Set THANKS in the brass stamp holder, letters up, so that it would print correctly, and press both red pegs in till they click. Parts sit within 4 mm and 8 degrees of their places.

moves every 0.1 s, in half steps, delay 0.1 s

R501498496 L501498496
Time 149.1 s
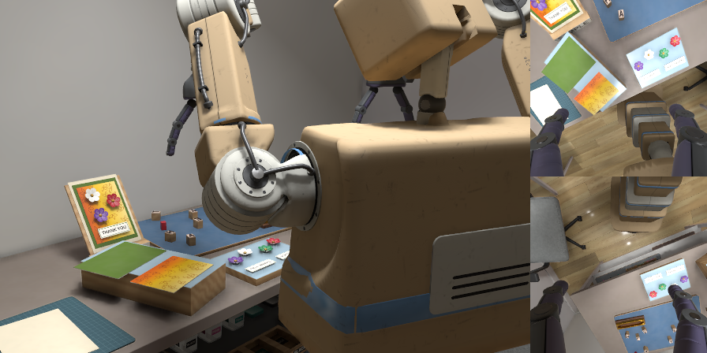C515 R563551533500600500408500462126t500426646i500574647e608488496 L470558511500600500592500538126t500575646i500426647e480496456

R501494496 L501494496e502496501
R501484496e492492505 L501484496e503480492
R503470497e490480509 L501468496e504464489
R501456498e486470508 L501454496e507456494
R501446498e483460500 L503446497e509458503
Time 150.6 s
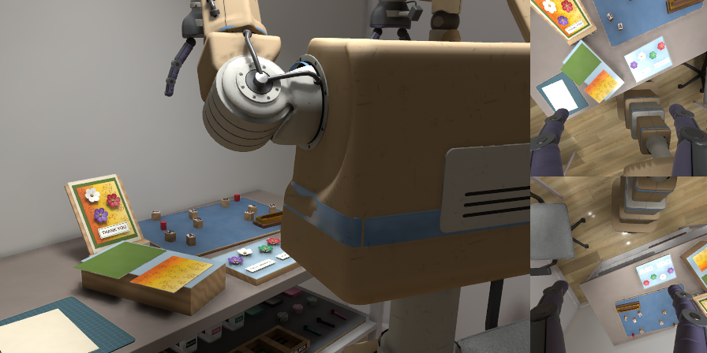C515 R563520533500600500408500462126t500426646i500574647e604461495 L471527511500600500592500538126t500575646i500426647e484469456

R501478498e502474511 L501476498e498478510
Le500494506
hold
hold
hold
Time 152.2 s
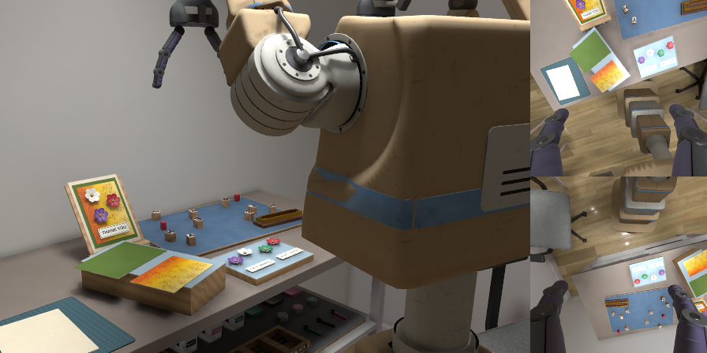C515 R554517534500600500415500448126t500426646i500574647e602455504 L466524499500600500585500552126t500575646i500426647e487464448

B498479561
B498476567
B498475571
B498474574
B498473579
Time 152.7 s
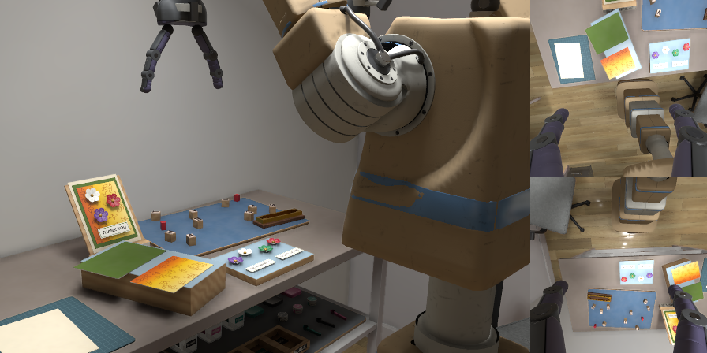C515 R542517534500600500429500430126t500426646i500574647e596455515 L464524479500600500571500570126t500575646i500426647e495464435

B498472582
B498471584
B497470586
R504498500 B497470587
B498470587
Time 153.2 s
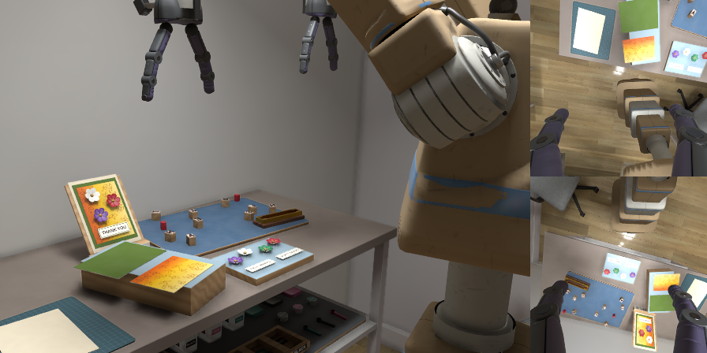C515 R526517529501600500453500412126t500426646i500574647e583455526 L468524453500600500547500588126t500575646i500426647e511464420

B498469588
B498469588
B498469589
B498470588
B498471585
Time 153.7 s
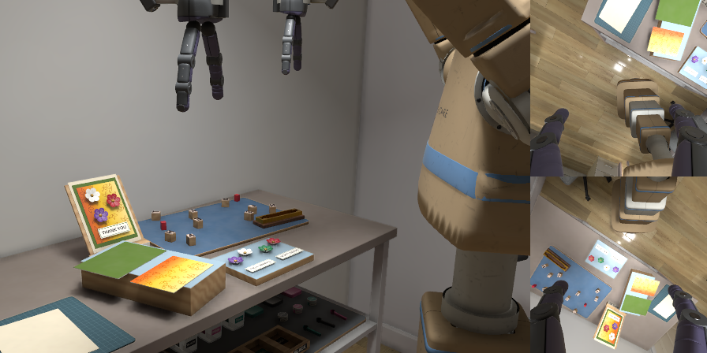C515 R511517518500600500483500401126t500426646i500574647e566455534 L480524429500600500517500599126t500575646i500426647e531464411

B498471583
B497472579
B497474575
B498475571
B498476569
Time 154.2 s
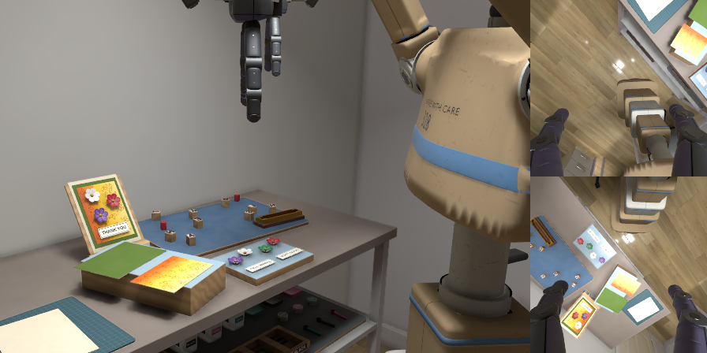C515 R502517506500600500512500401126t500426646i500574647e550455537 L498523411500600500488500599126t500575646i500426647e552464408

B498478564
B498480559
B498482552
B498484546
B499486540
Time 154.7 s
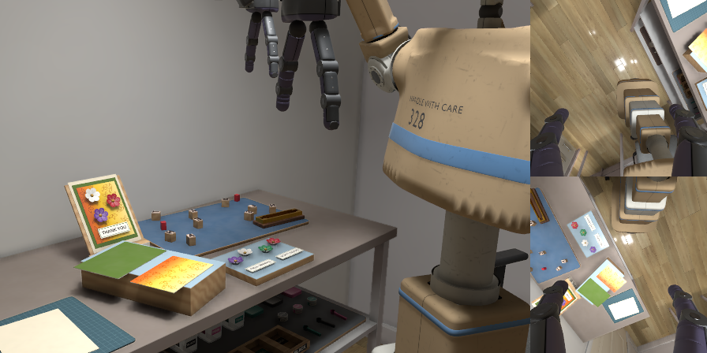C515 R497517495500600500533500406126t500426646i500574647e537455535 L513524401500600500467500594126t500575646i500426647e567464411

B499488534
B499490528
B499493521
B499495514
B499498507
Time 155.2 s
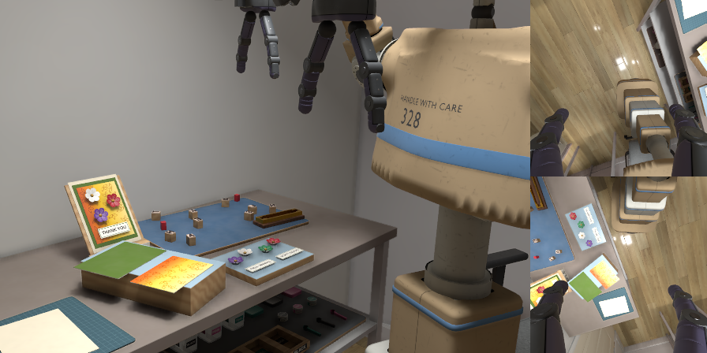C515 R495517489500600500543500410126t500426646i500574647e530455533 L521524398500600500457500590126t500575646i500426647e575464413

B500499503
B500499502
B500499503
B500499504
B500498506
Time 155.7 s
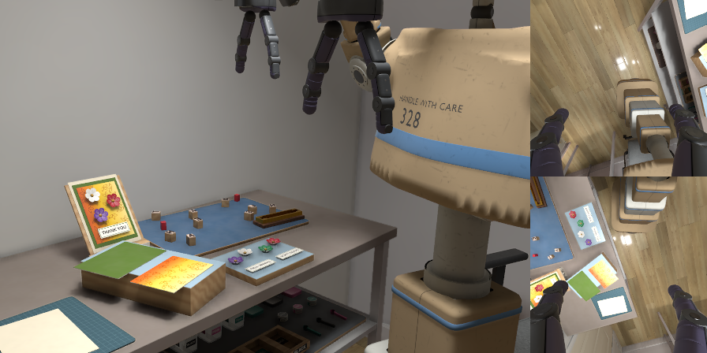C515 R495517488500600500544500410126t500426646i500574647e529455533 L523524397500600500456500590126t500575646i500426647e576464414

B499497508
B499497510
B500496511
B500496512
B499495513
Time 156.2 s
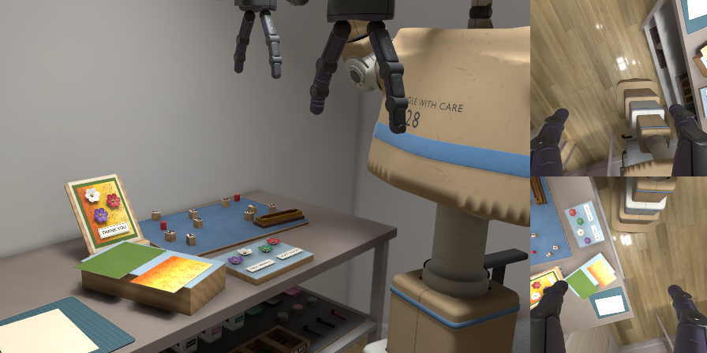C515 R495517486500600500547500412126t500426646i500574647e528455532 L526523396500600500453500588126t500575646i500426647e578464414

B499495514
B499495515
B499495516
B499494517
B500493518
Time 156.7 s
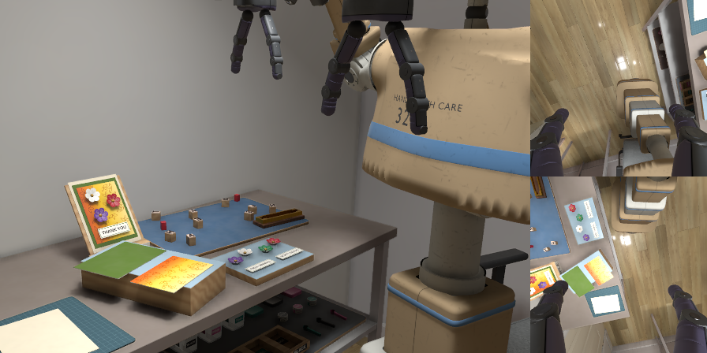C515 R495517483500600500552500414126t500426646i500574647e525455531 L530524395500600500448500586126t500575646i500426647e582464416

B500493518
B499494518
B499494519
B499494519
B499494519
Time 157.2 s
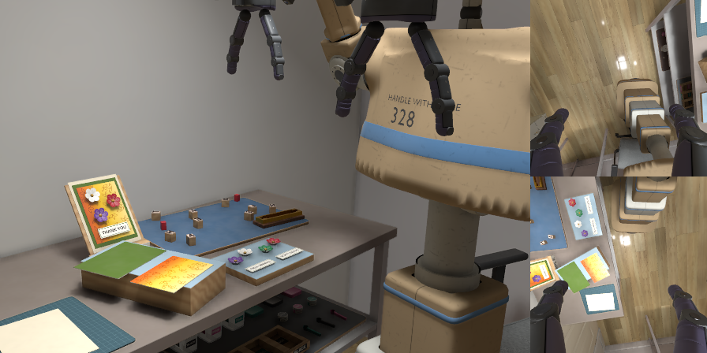C515 R495517480500600500557500418126t500426646i500574647e521455529 L535524394500600500443500582126t500575646i500426647e586464418

B499494518
B499494517
B499494517
B499494516
B499494516
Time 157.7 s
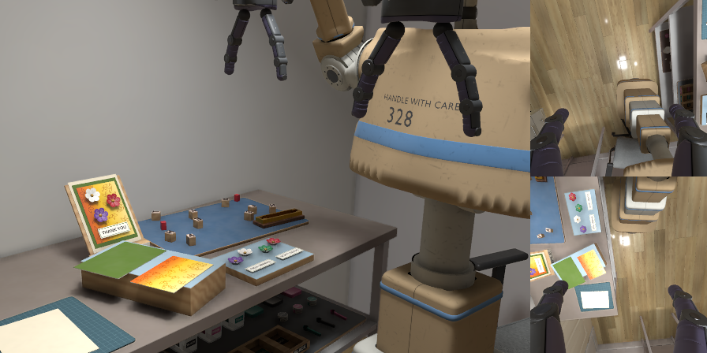C515 R495517476500600500563500422126t500426646i500574647e518455527 L541524393500600500437500578126t500575646i500426647e590464420

B500495515
B500495514
B499496512
B499496512
B500496511
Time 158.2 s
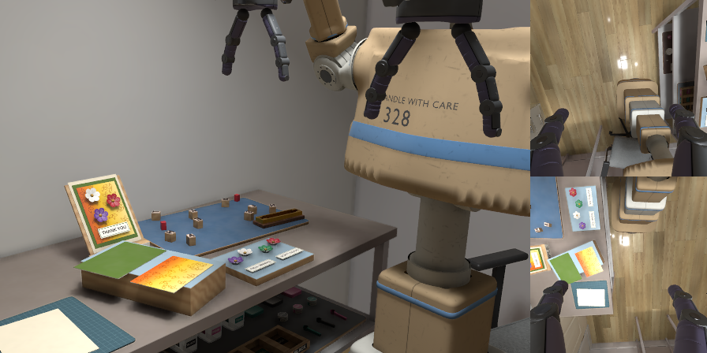C515 R495517473500600500566500425126t500426646i500574647e516455525 L545524393500600500434500575126t500575646i500426647e592464423

B500497509
B499498507
B499498505
B500498504
B500499503
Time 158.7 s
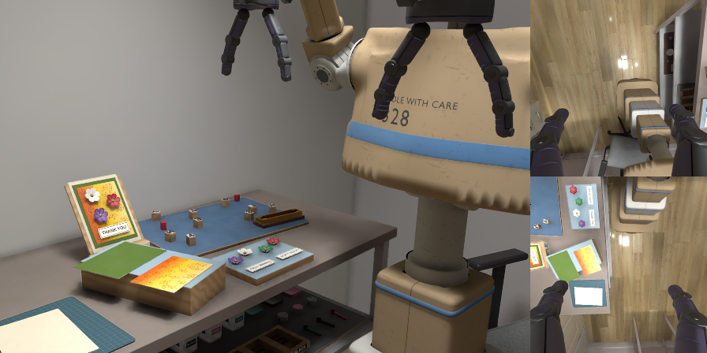C515 R495517472500600500568500427126t500426646i500574647e514455524 L548524393500600500432500573126t500575646i500426647e594464424

hold
hold
hold
hold
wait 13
R500502504t500501500i500499500
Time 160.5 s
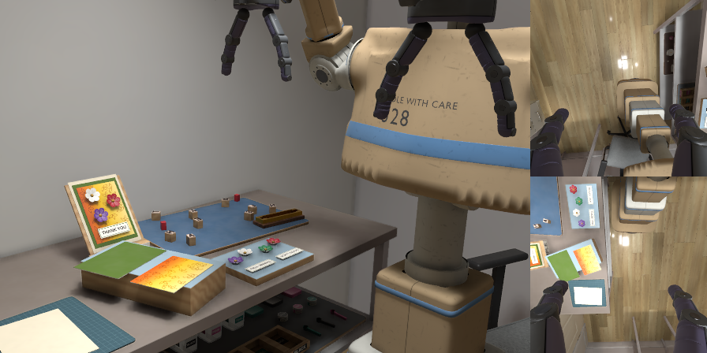C515 R495517472500600500569500427126t500426646i500574647e514455524 L548524393500600500431500573126t500575646i500426647e594464424

R496514511500506500500t500512500i500488500
R490532520499514502500e458506527
R479560535499524502500t500511499i500489499e436510553
R470586551497534501500t500507499i500490499e420520566
R464600563497540503500t500506500i500489500e411536567
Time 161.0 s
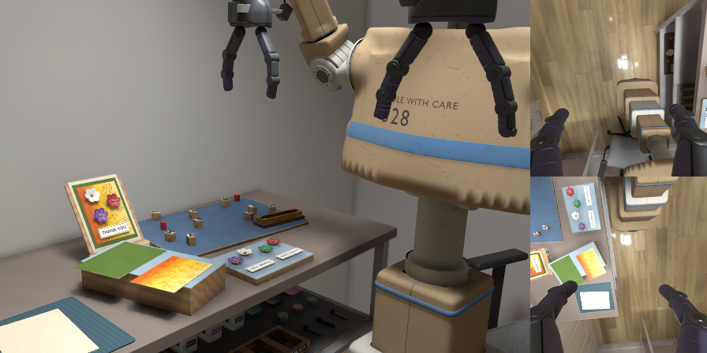C515 R492526476499600500559501419105t500439646i500560647e506456530 L548524393500600500431500573126t500575646i500426647e594464424

R463602570497544503500t500505500i500488500e416548560
R461600575497544503500t500506500i500488500e423552559
R461596577499544504500t500507500i500488500
R461592582499544504500t500508500i500488500
R460590585499544504500t500508500i500488500
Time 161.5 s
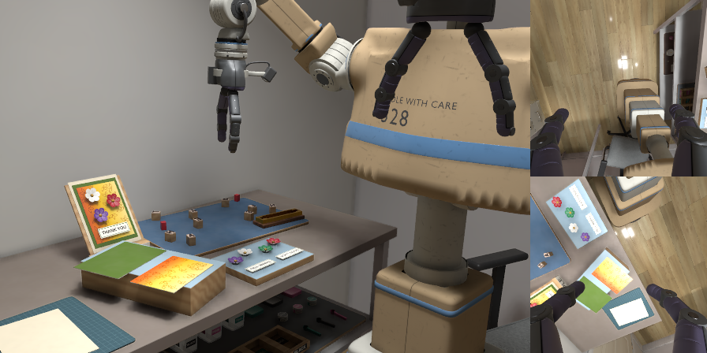C515 R481553495496600499524500403077t500449646i500543647e486468548 L548523393500600500431500573126t500575646i500426647e594464424

R459584587500544504500t500508500i500489500
R459584594501544503500t500508500i500495500
R459578594500542504500t500508500i500496500
R458576597500544504500t500511500
R457570599502544505500t500505499i500490498
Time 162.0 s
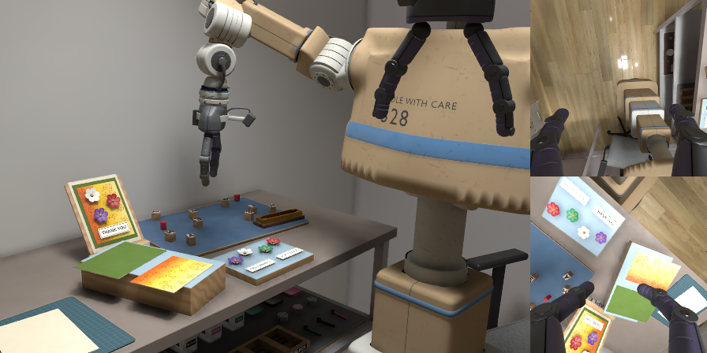C515 R470576519493600501485500401053t500461646i500532647e475484566 L548523393500600500431500573126t500575646i500426647e594464424

R456568601502544505500t500503500i500499500
R455564603502544505500t500506499i500492498
R453560604502544505500t500503501i500504501e513584580
R452554606502542505500e522582572
R451552610502544505500e530576569
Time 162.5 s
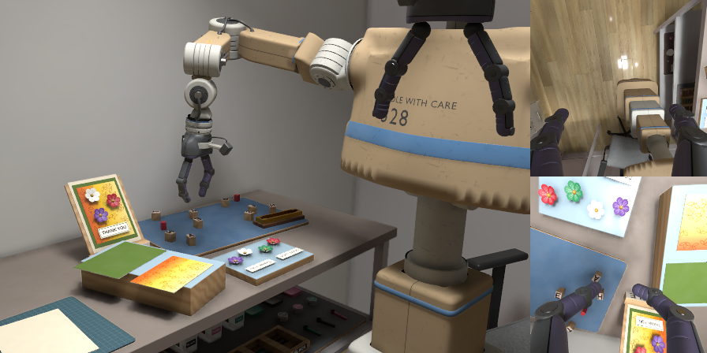C515 R458594546492600505448500414040t500470646i500527646e475504588 L548523393500600500431500573126t500575646i500426647e594464424

R448548611503544503500e533562555
R448544611505544504500
R446540610504542506500
R442538611504544506500
R438534609505544504500
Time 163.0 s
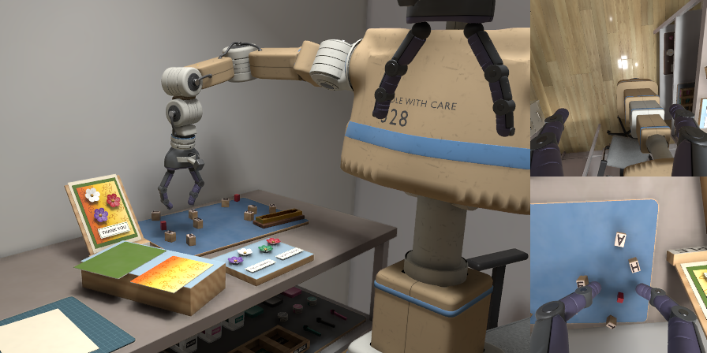C515 R445607575493599510419500441045t500469646i500530647e484519602 L548523393500600500431500573126t500575646i500426647e594464424

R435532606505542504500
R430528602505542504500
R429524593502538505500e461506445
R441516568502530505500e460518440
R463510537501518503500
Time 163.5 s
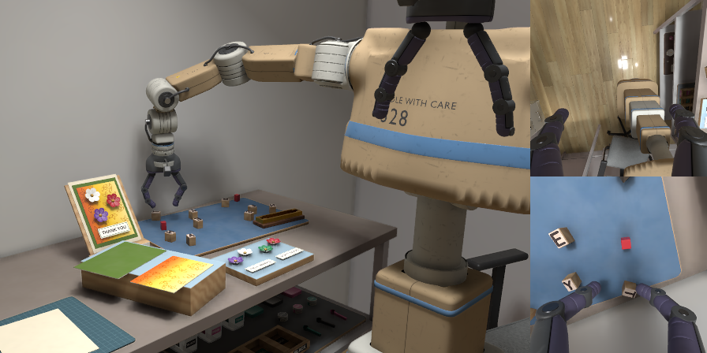C515 R429616602497599516403501475045t500469646i500530647e479519597 L548523393500600500431500573126t500575646i500426647e594464424

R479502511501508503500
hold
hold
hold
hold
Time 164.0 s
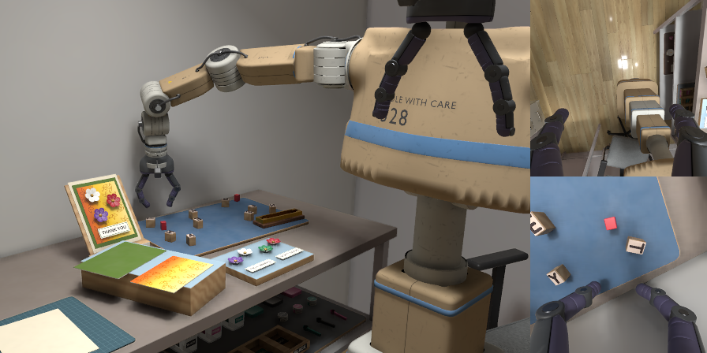C515 R425617606497599517402501480045t500469646i500530647e475522590 L548523393500600500431500573126t500575646i500426647e595464424

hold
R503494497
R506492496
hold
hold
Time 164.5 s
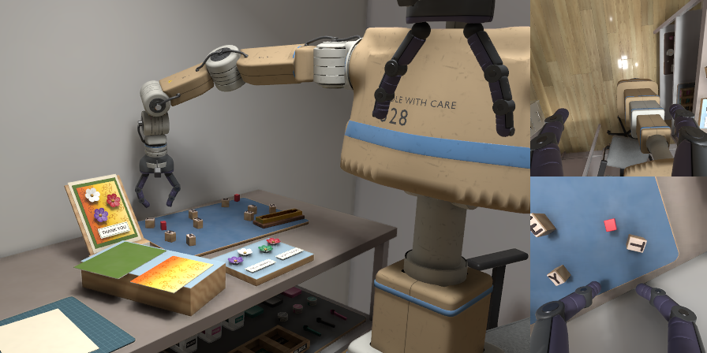C515 R425617605497599517402501480045t500469646i500530647e476522590 L548524393500600500431500573126t500575646i500426647e595464424

R503494497499500502500t500502500i500499500
R502496488496500500500t500506500i500495500
R498500476490500498500
R495504456484502496500t500505500i500495500
R492506442478502496500t500504499i500496499
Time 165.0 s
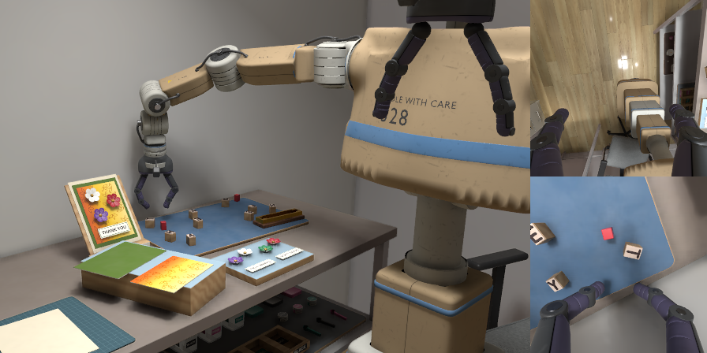C515 R424617601498599512402500480035t500474646i500526647e475522590 L548523393500600500431500573126t500575646i500426647e595464424

R494504449480502497500t500508497i500489497
R498504465486502497500t500501500i500499500
R501510481t500498501i500501501
R505516493
R504518500
